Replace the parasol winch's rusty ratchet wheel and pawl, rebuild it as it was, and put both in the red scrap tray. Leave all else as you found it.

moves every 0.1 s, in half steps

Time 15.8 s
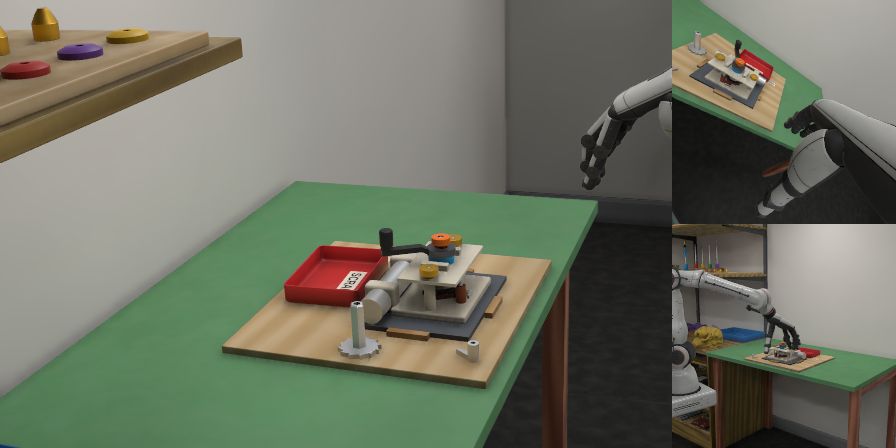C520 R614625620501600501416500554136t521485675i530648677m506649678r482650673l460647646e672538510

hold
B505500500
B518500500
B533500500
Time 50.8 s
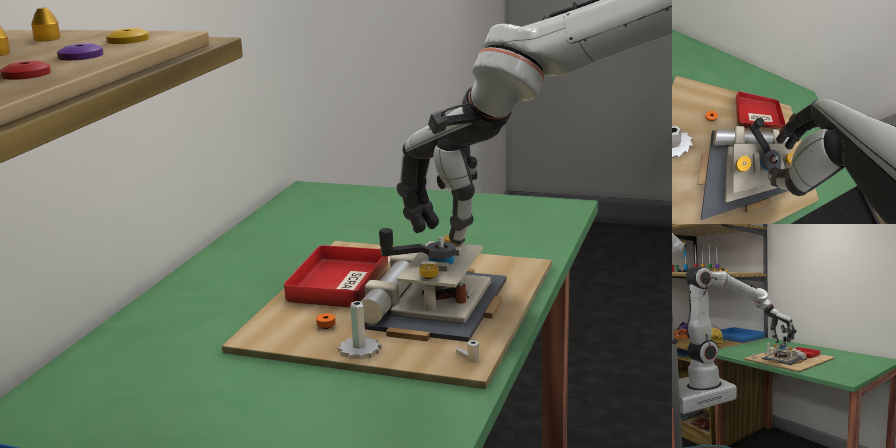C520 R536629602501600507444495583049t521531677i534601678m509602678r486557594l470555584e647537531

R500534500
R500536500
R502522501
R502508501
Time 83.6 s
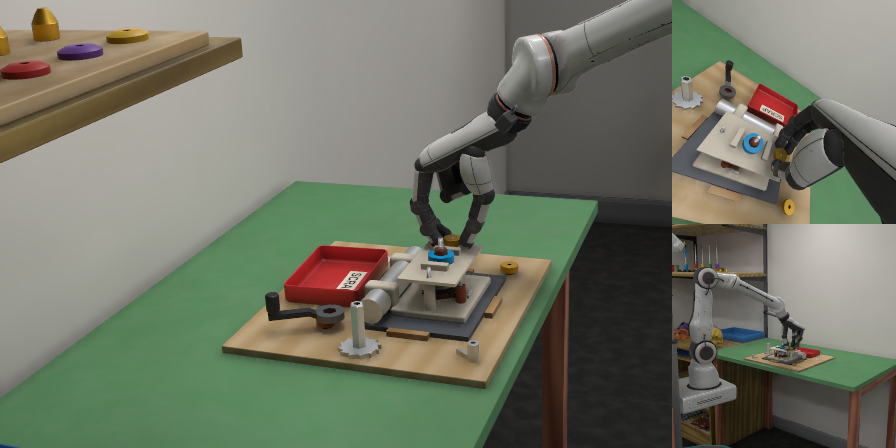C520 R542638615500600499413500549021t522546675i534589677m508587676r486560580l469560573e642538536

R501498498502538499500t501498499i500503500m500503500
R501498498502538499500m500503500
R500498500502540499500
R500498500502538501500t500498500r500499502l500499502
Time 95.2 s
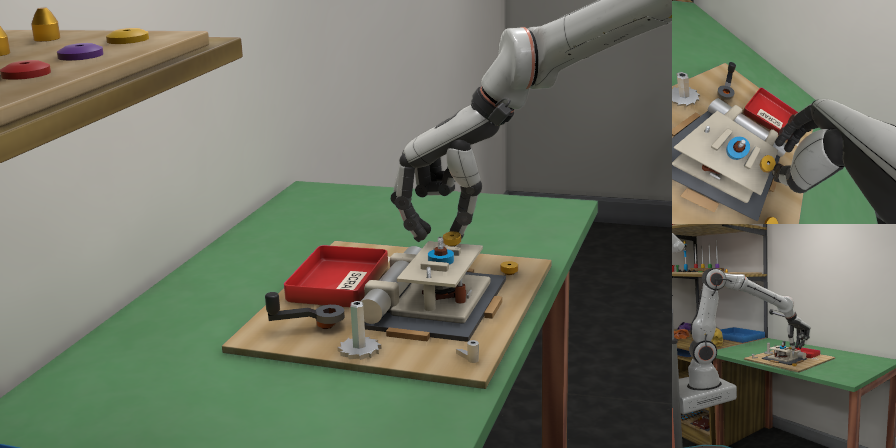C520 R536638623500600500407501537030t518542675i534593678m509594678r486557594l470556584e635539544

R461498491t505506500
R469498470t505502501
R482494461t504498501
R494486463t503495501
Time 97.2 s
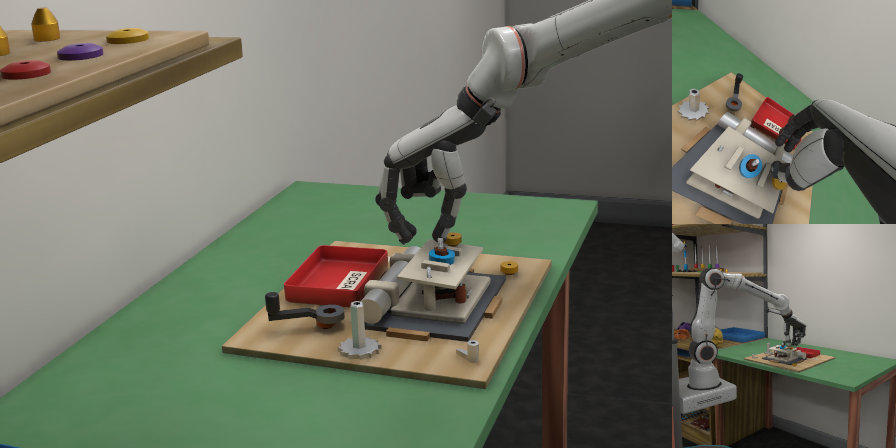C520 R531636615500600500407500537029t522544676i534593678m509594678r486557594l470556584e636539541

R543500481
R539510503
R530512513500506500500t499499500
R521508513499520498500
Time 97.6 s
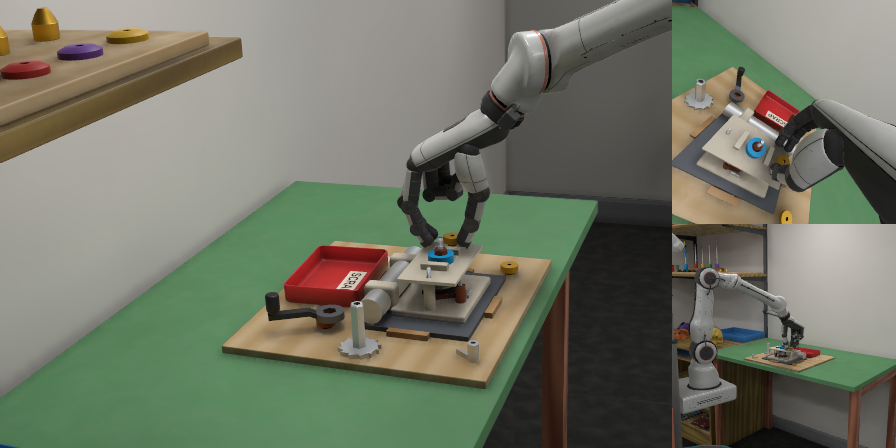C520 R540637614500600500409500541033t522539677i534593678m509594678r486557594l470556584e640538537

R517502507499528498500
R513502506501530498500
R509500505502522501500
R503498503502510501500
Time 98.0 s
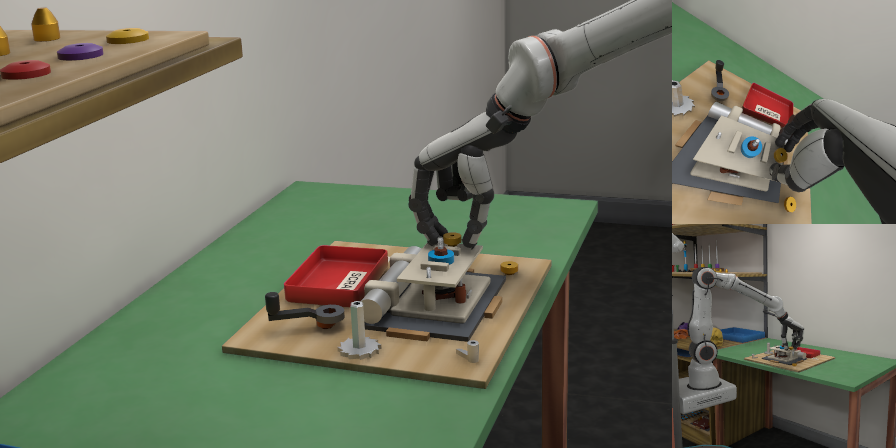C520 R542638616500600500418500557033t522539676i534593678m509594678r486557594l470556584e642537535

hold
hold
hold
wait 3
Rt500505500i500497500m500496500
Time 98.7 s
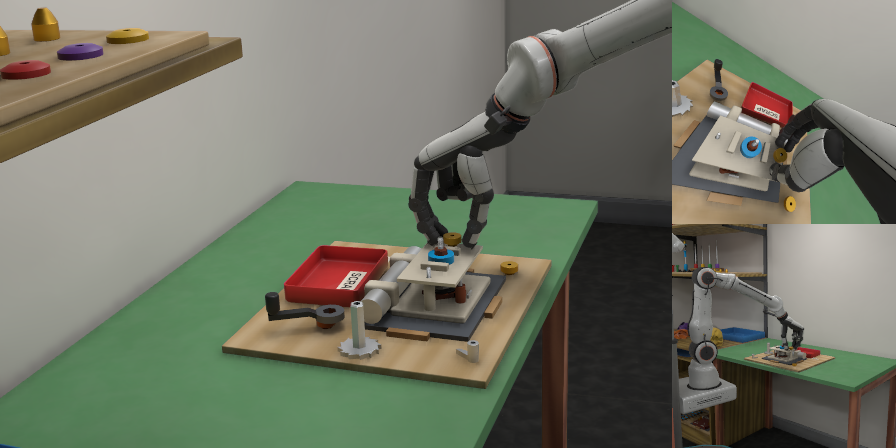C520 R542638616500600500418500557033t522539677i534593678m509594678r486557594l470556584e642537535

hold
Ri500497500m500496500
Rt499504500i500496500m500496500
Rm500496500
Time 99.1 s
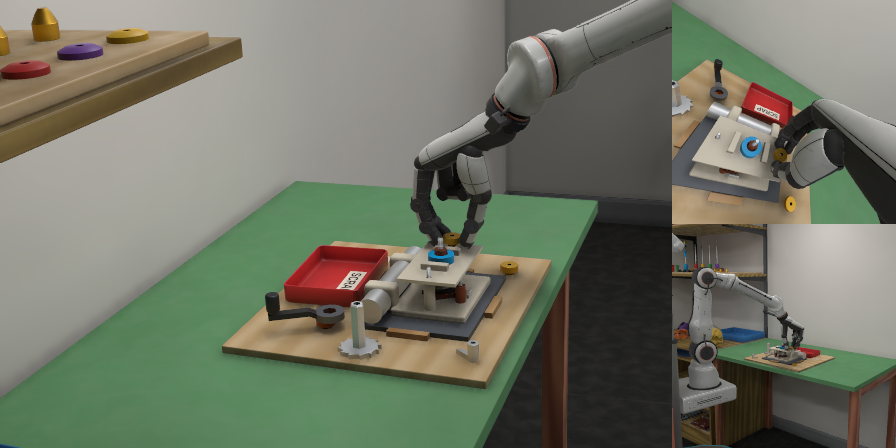C520 R542638616500600500418500557023t522544677i534589678m509589678r486557594l470556584e642537535

Rt499500500i500496500m500496500
Rt500499500i500496500m500501500
R502498499500498500500m500501500
R502498499500484500500t500503499i499501500m500498499
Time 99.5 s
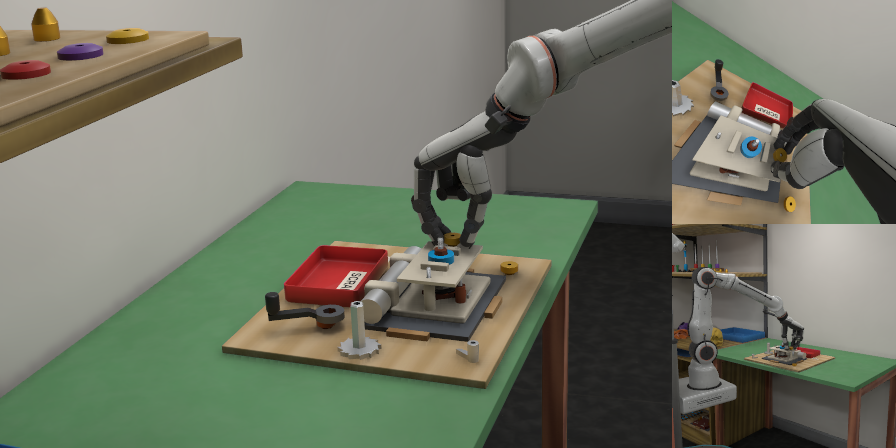C520 R542638615500600500417500555022t521544677i534586678m509589678r486557594l470556584e642537535

R502498501500470500500t501506499i499499500m500496499r500500498l500500498
R502498501500464500500t501507499i499498499m500495499r500500496l500500496
R502496501500466500500t500507499i500497499r500500496l501500496
R501494502499478502500t500507498i500496499m500495498r500500496l501501496
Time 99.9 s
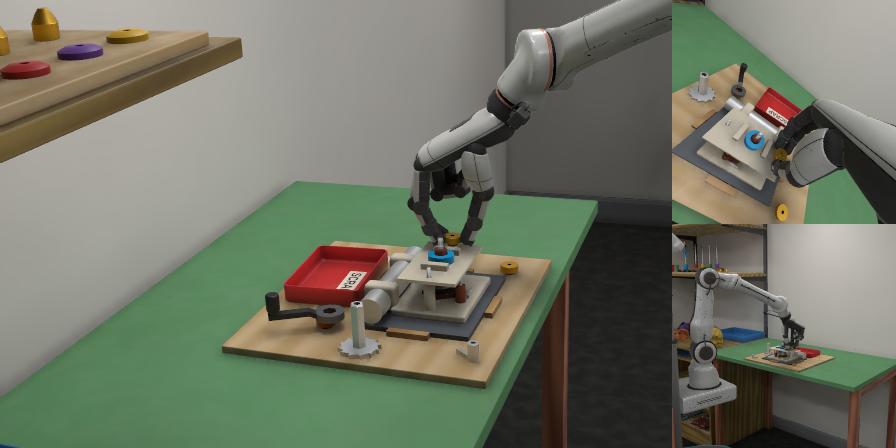C520 R542637616501600501406501534019t522546677i534586678m509587678r486557590l470556581e640538538

R499492502t500508498i499496499r500500496l501501496
R500492500m500494498r500501496
Rt500509498r500501496l500501497
Rr499501496l500501497
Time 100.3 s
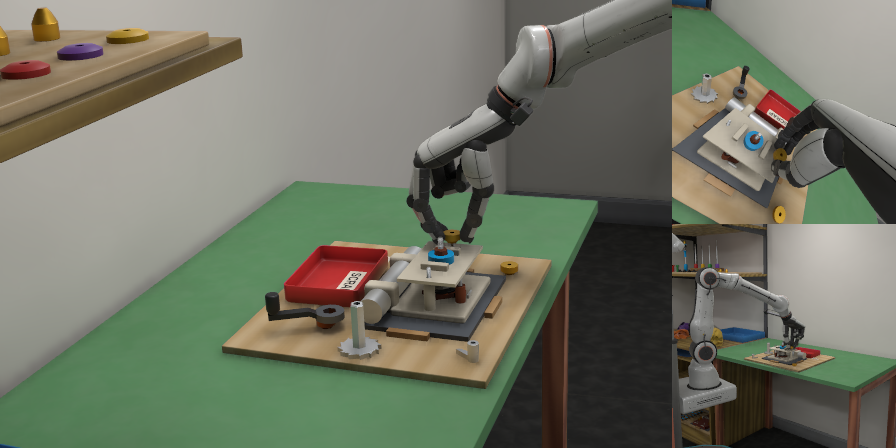C520 R542636616500600500405500532019t521546677i533586678m509587678r486558584l470557576e640538538

Rr499501496l500501497
hold
Rt500509497r500502498l500501498
R502496499
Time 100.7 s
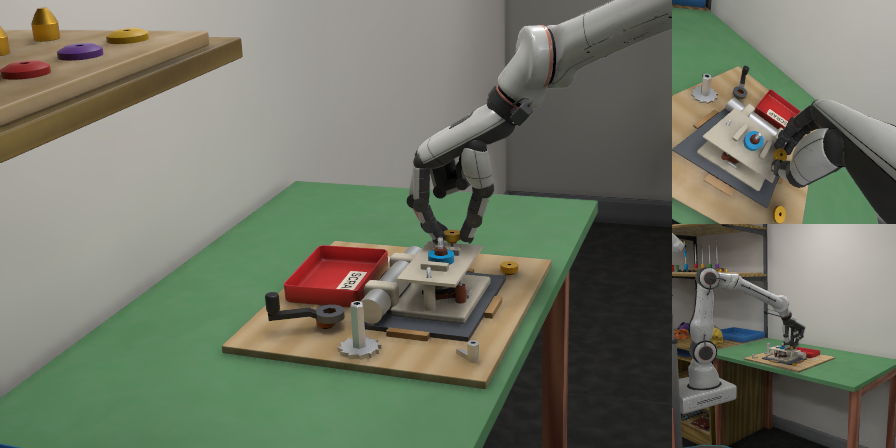C520 R542637616500600500405500533019t521546676i533586678m509587678r486559581l469559573e640538538

R504484501
R508474507r499502498l500501499
R530482525
R554494545500502500500
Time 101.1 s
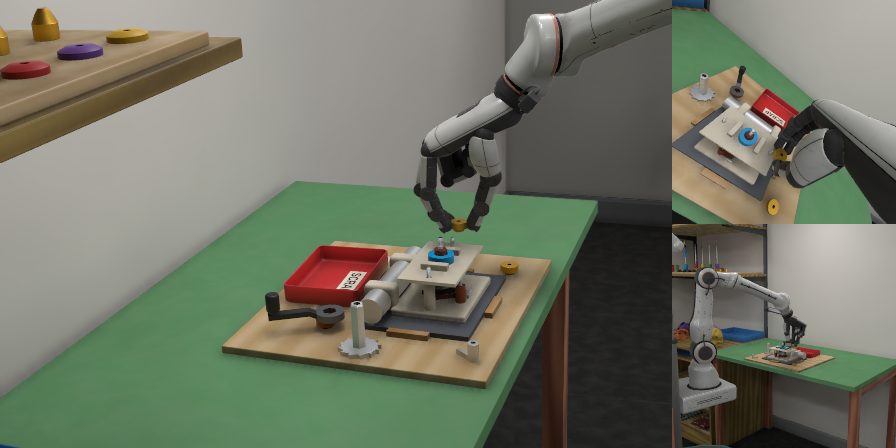C520 R546633619500600501406500533019t521546676i533586678m509587678r485561579l469560572e641538537

R567506557498504499500
R572514561
R570526560500502500500
R569534558502504499500
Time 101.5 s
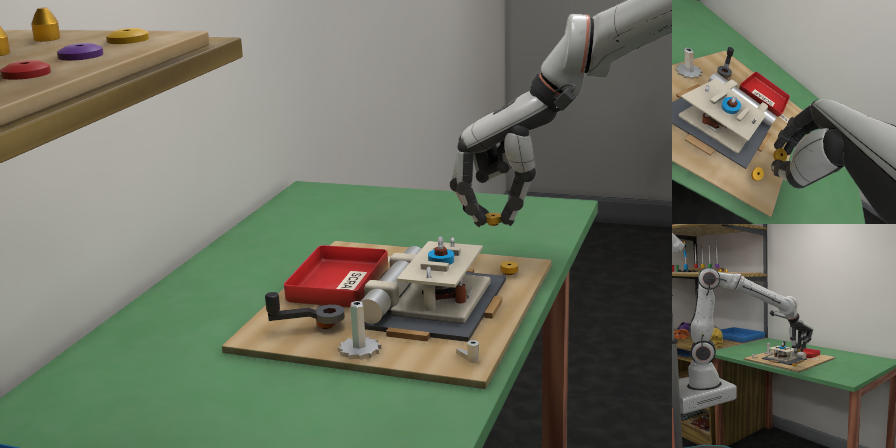C520 R560636631499600500406500535019t521546676i533586678m509587678r485561579l469560572e641538541

R560550551501504498500
R547560539
R530564525501502498500
R516558511
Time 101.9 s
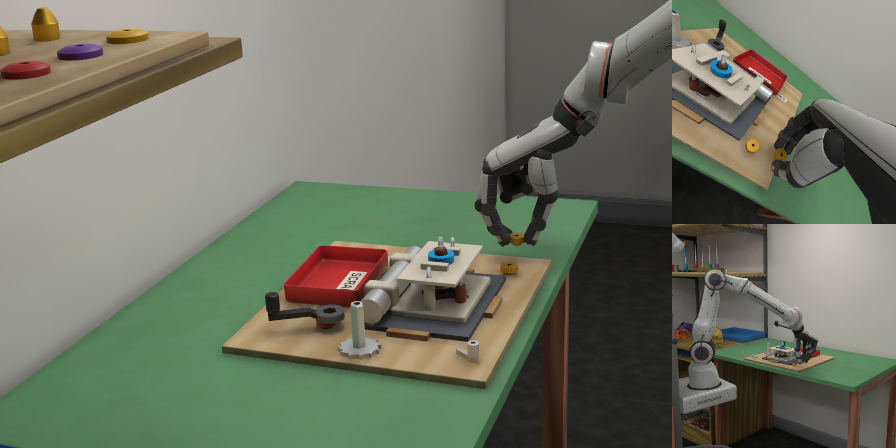C520 R571650640500600499407500537019t521546676i533586678m509587678r485561579l469560572e639539548

R506542502502502499500
R502524499
R501510498
R499504498
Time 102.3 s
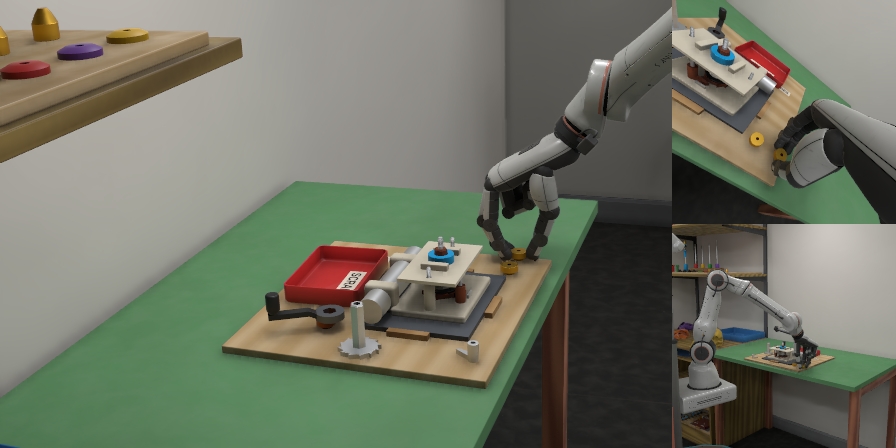C520 R571656640500600500407500537019t521546676i533586678m509587678r485561579l469560572e638540551

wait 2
Rt501507498i500498499m499496498
Rt500502500i500499500m500499500
Rt500499500i500501500m500501500
Rt500499500i500501500
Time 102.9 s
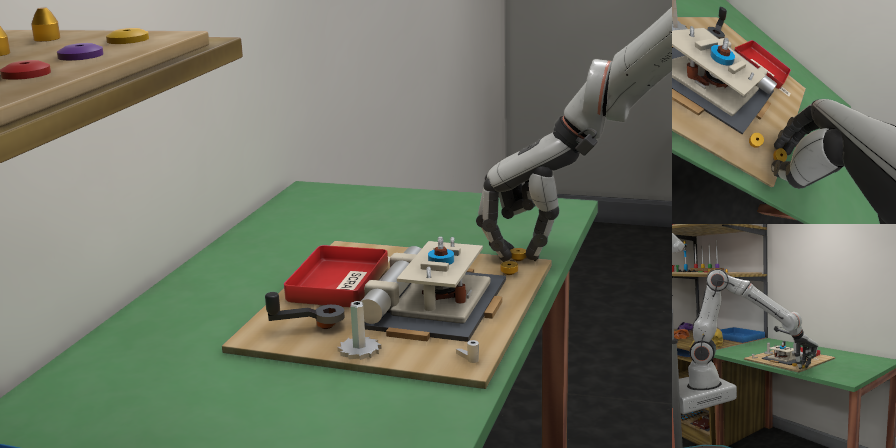C520 R571656640501600500407501537020t521545676i534586678m509587678r485561579l469560572e638540551

Rt500498500i500502500m500502500
Rt500497500i500503500m500503500
Rt500493500i500506500m500507500r500499502l500499502
Rt500486500i500511500m500514500l501496504
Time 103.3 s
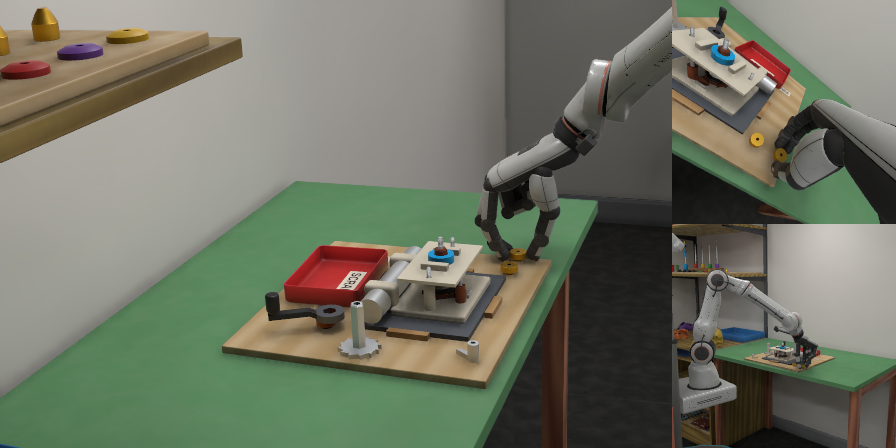C520 R571656640501600500407501537026t521543676i534590678m509591678r485561580l468560572e638540551

Rt501479500i500515500m500520499r500497508l502495506
Rt501475500i500520500m500524499r500498505l501499505
Rt501476499i500524500m500522499l501500504
Rt500485500i500527499m500513500r501498505l501500502
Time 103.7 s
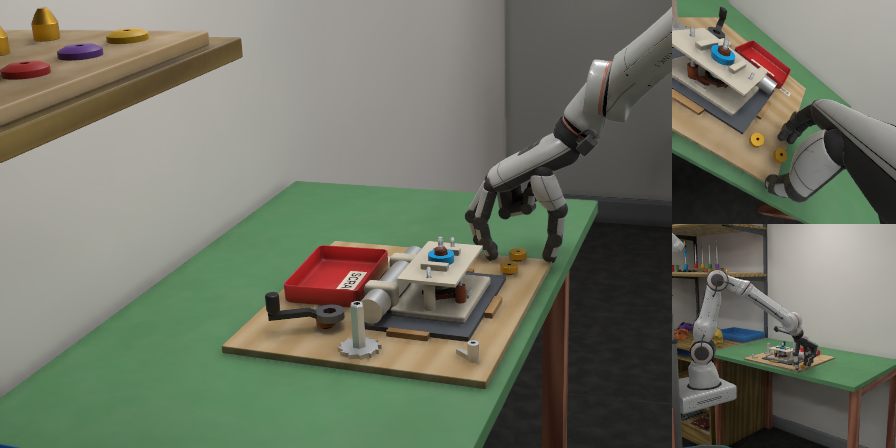C520 R571656640500600500407500537080t522515676i534613678m509619677r486558586l469556579e638540551

Rt500494500i499524498m500506501l501500502
Ri500507500m500501501r500498504l500500502
R500496500i500495501r499500503l500500502
R500480500i501491501l500500503
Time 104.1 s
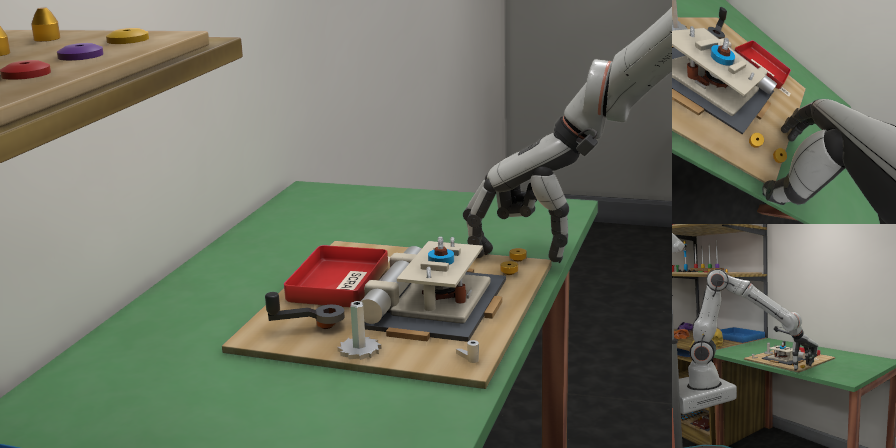C520 R571656640500600500407500537097t522508676i533630678m509624678r486556592l469556582e638540551

R497460495r500501502
R483442478r500501501l501500502
R466438459i500499500
R453440447
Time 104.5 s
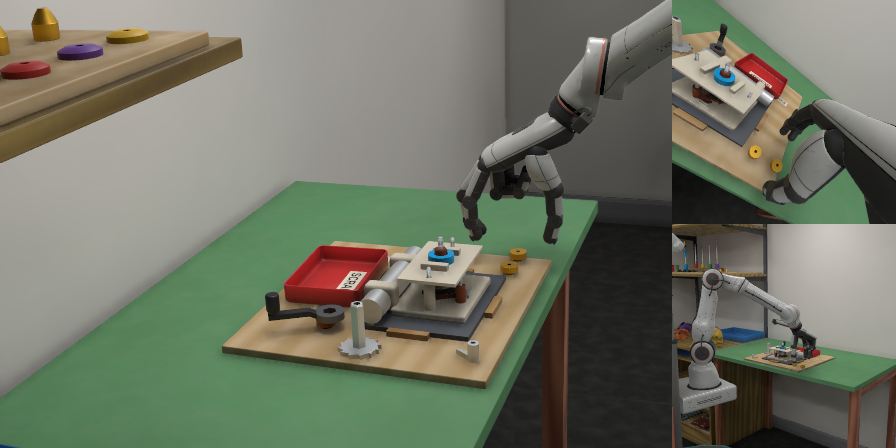C520 R568646637500600500407500537095t522508676i534625678m509624678r486557594l470556584e640538544

R445448438
R444456436
R441458433
R441462433
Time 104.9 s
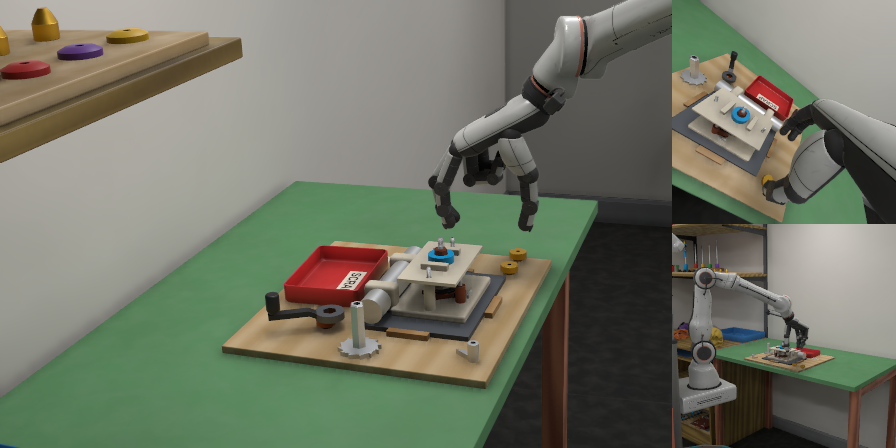C520 R554634622501600501407500538094t522508676i534624678m509624678r486557594l470556584e644537535

R441462433
R443468433
R443476433
R452496444
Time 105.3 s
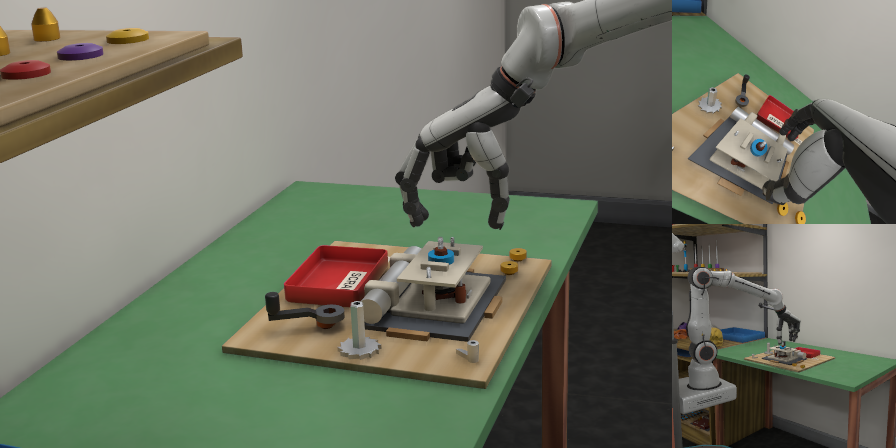C520 R541628607501600501407500538094t522508676i534624678m509624678r486557594l470556584e646537532

R462514458
R480524475
R493522490
R501512498
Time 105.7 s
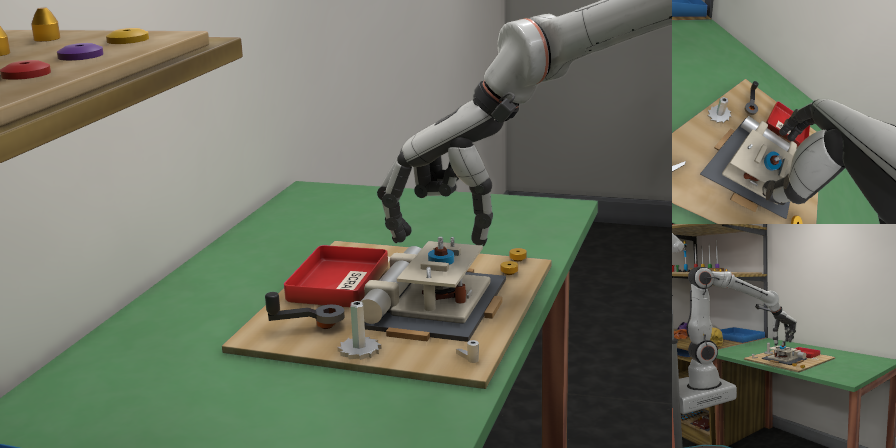C520 R535632601501600501407500537094t522508676i534624678m509624678r486557594l470556584e645537532

R502504501
hold
hold
hold
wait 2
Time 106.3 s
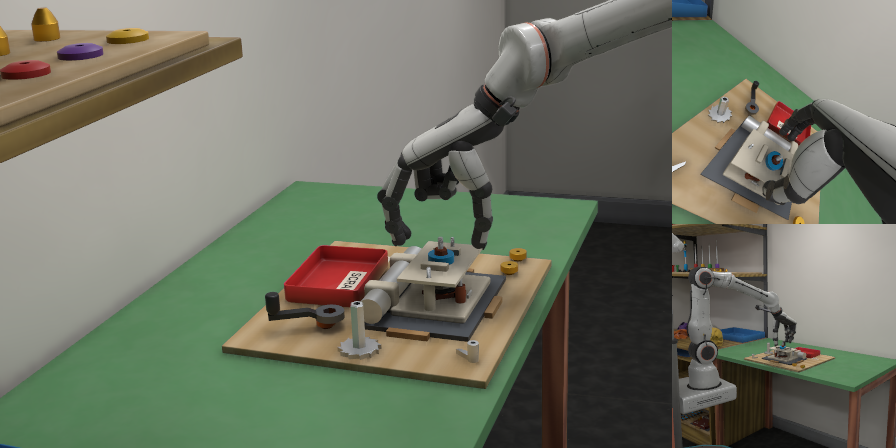C520 R535632601500600500407500537094t522508676i534624678m509624678r486557594l470556584e645537533

R501514502
R501530504
R501538502
R502536501
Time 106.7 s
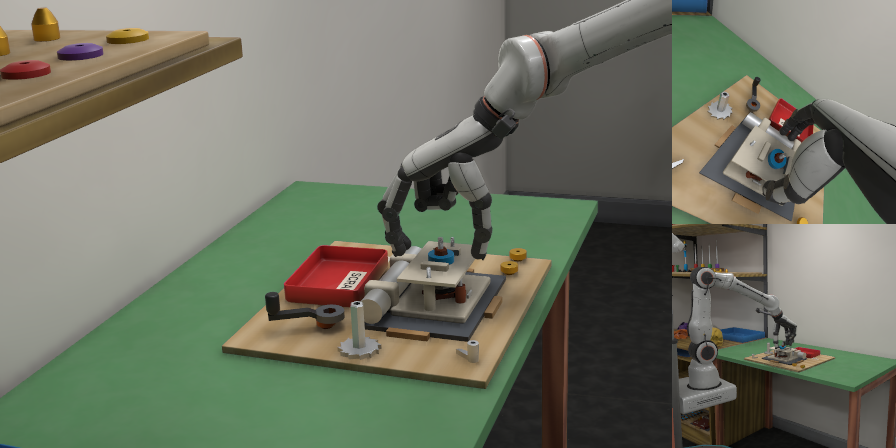C520 R535637602500600500407500537094t522508676i534624678m509624678r486557594l470556584e643537534

R502528499
R502518501
R502508501
hold
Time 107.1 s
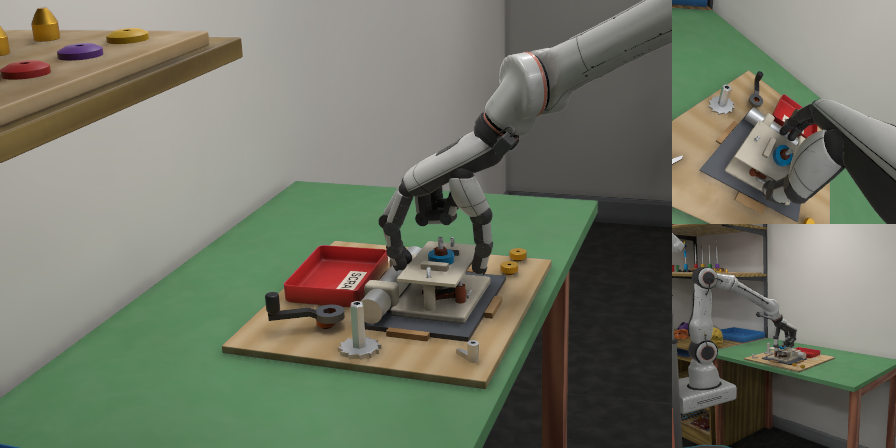C520 R535642602500600500407500537094t522508676i534624678m509624678r486557594l470556584e642538535

hold
Rt500504500i500496500m500497500
Rt500507500i500494500m500495500
Ri500494500m500495500
Rt499506500i500494500m500495500
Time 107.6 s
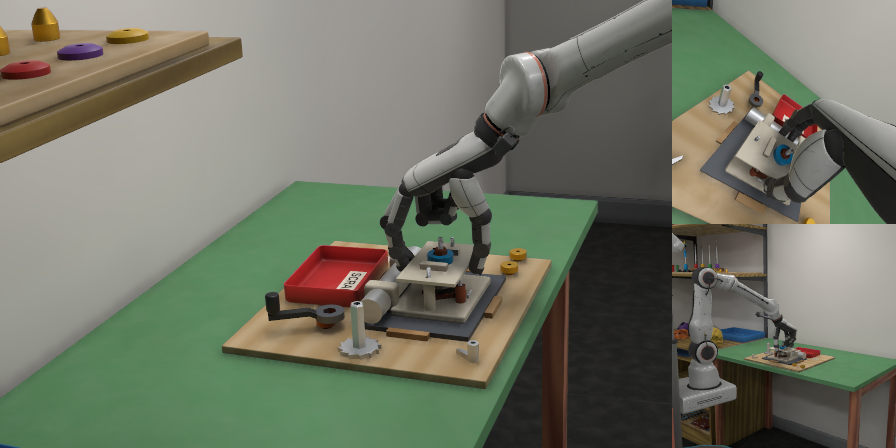C520 R535642602500600500407500537085t522513676i534619678m509619678r486557594l470556584e642538535

Rt499500500i500499500m500495500
Rt500503501i500499501m500499500
Rt501510500i499496500m500498499r500501497l500500498
Rt501517500i499493500m500495499r500500496l501500496
R502498501t501517499i499492500m500493499r500500496l501501496
